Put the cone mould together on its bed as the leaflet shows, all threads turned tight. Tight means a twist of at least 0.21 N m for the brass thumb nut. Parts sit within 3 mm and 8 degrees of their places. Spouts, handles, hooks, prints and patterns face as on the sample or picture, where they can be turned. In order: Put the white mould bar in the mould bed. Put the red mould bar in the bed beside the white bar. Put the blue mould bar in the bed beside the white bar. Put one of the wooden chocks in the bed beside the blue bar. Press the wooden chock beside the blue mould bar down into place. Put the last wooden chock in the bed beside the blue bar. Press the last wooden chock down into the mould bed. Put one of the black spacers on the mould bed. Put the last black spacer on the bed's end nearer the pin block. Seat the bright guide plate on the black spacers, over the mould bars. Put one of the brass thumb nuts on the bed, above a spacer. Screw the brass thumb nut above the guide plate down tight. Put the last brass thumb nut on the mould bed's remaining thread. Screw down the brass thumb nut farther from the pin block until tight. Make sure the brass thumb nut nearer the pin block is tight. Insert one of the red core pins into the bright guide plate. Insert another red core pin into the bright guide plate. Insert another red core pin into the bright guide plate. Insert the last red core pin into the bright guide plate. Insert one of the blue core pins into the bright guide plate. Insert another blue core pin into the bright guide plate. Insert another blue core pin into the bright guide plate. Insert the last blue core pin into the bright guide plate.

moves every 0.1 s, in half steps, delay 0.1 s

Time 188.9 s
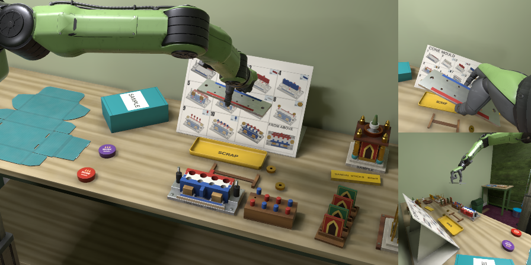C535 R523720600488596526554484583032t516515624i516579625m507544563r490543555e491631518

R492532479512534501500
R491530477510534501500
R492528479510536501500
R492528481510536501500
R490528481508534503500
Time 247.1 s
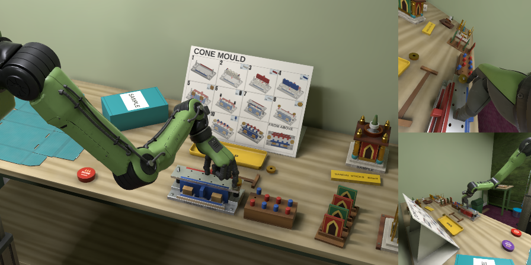C535 R514777582499600501583502444052t515502624i512595624m506543575r490540566e459728529

R518498532
R527500525i504500501
R528502513502496500500i503504500
R522500500500498498500i502505500
R517498488i501507500
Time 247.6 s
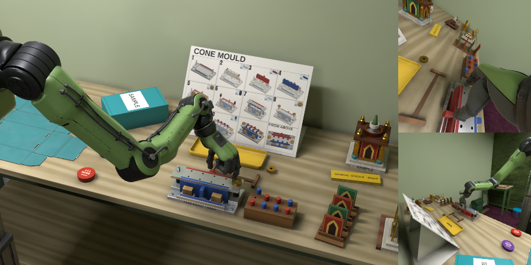C535 R517777588497600503584504446046t515502624i516583626m506543575r490540566e460727535

R512500483498502496500i500507500
R505502475496504496500i499508499
R497504470i499510499
R486504469496506498500i497510498
R476502468i495510498
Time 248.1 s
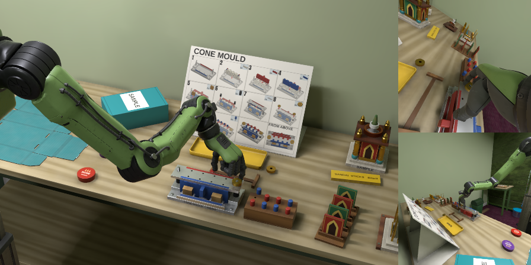C535 R520777585500600502584501446048t515502624i521587626m506543575r490540566e461726533

R471502475i492505499
R468500487i490497500
R473496507502500502500i494491501
R484496520502498504500i495490501
R495498529502498504500i498490501
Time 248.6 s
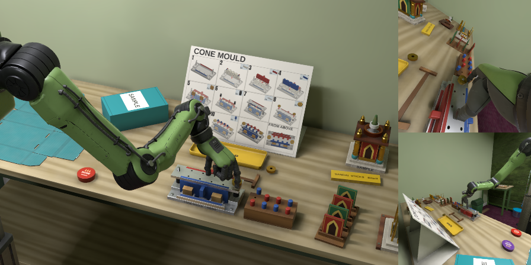C535 R514777581500600501583501444054t515502624i513600624m506543575r490540566e460727529

R503498530504496504500i501491502
R512498533i502488502
R521498538506492501500i503486503
R513494543i504485503
R506488548i505484502
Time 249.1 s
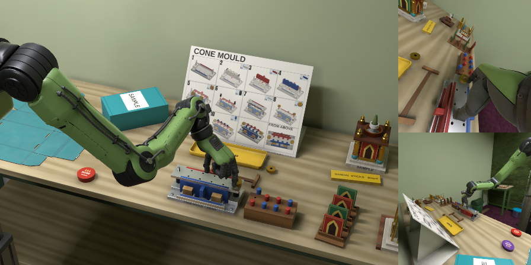C535 R514777583496600501582504442054t515502624i510598624m506543575r490540566e460727533

R506480548i505481502
R511474543i506478503
R523480527504488496500i507477503
R537490508499490494500
R537506472493498495500i500506500
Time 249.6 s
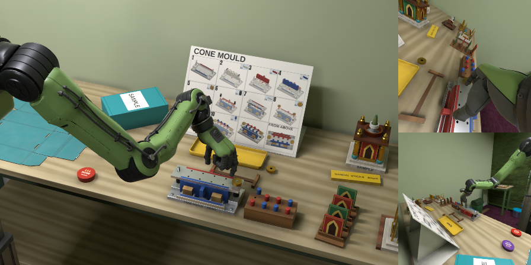C535 R515773588497600503582504443045t515502624i516582626m506543575r490540566e461726536

R538502458495502492500i498512499
R535500456495506492500i498511499
R533504466495506494500
R520502484i500502500
R506500497
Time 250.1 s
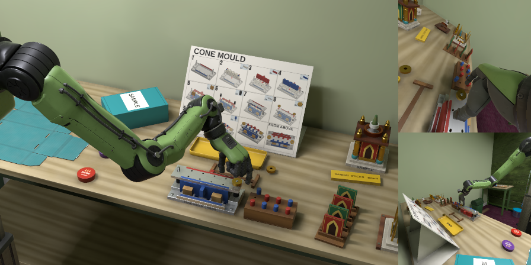C535 R526774579502600498580497441050t515502624i515590625m506543575r490540566e464723532

hold
R498498502
hold
hold
Rt500499500i501502500m500500504
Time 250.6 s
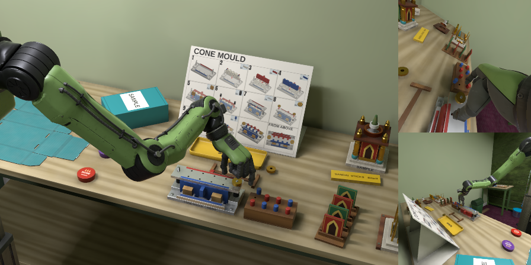C535 R526774578503600498580497441050t515502624i515591626m506543575r490540566e465723532

Rt500494500i503507500m499505522
Rt500489500i506512500m498522542
Rt500488499i507512499m498555544
Rt500492499m499552527
Rt500496499m502539508
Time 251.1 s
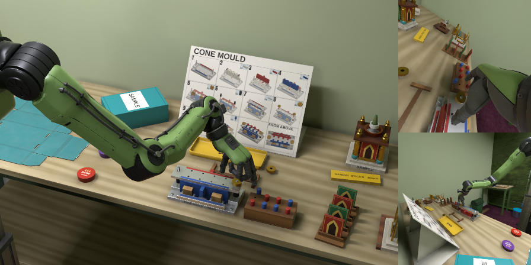C535 R526774578502600498580497441078t515492624i521603625m504565618r490540566e465723532

Ri501501500m502518500
hold
Rt500504501i501496500m501495499
R500500500500498500500t500512502i500486501m500489500
R500500500498494500500t500513501i500486501m500489500
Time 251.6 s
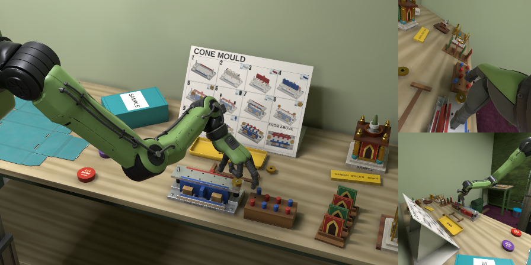C535 R526774579502600498580497441096t515489623i524604625m506605625r490540566e465723532

R500498500498494500500t500513500i500488500m500488500
R498498500500494500500t500510500i500489500m500488500
R498500500500492498500t500512500i500489500m500488500
R498500500498490500500t500513500i500488500m500488500
R500500500498490500500t500511500i500489500m500488500
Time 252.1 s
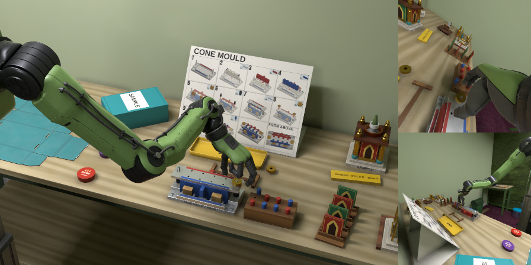C535 R526774579503600497584496446061t515508625i524583626m506585625r490540566e465723530

R500500502498490500500t500509500i500495500m500495500
R498500500498490500500t500502500i500497500m500495500
R498500500500492498500t500503500
R500504500500494500500t500507499i500494499m500494499
R500508500500494500500t500502500i500499500m500499500
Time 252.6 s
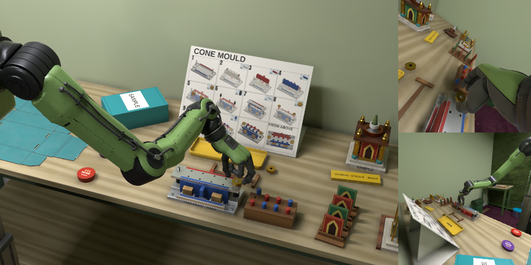C535 R526774579504600495588495453039t515519625i524573626m506573625r490540566e464723528

R500510502
R498512500500498500500
R498512500500498500500
R500512500500498500500
hold
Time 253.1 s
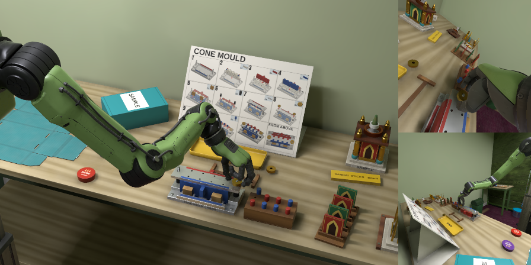C535 R526777579503600496590495457035t515522625i524572625m506572625r490540566e464724527

hold
R498500502500500500500
hold
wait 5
Rt500505500i500495500m500495500
hold
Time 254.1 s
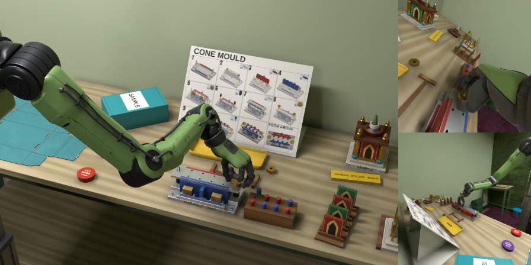C535 R526778579503600496590496457035t515522625i524572626m506572625r490540566e463724527

Rt500505500i500494500m500495500
Rt500505500i500494500m500499500
Rt500505500i500494500
Rt500505500i500499500
Rt500506498i499496498m500495498
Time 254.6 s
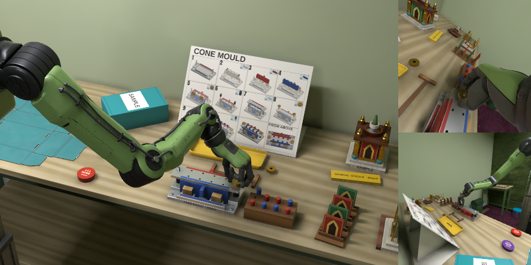C535 R526778579503600496590496457023t515528625i524565626m506568626r490540566e464724527

R500500500t502518494i498490497m500489496r500500498
Rt503528489i498484495m500485494r500500497
Rt503530488i498484495m499485494
Rt503530488m499484494r500500497
Rr500500497
hold
Rr500500497
